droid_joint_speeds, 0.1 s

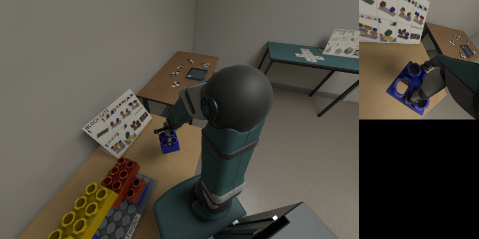R joints -1 4 143 9 13, 416 31 226, -20 13 -97, 96 -16 -22, 83, tips 15 -1 125, 21 97 127, 4 97 125. Torso joints 627. Base. Camera 11 141 856, 60 -27 -75, -41 -91 0

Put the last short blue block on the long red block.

[-0.53, -0.34, -0.14, 0.49, -0.13, 0.29, 0.000, 0.000, 0.000, 0.000, 0.000, 0.000, 0.000, 0.000, 0.000, 0.000, 0.000, 0.000, 0.00]
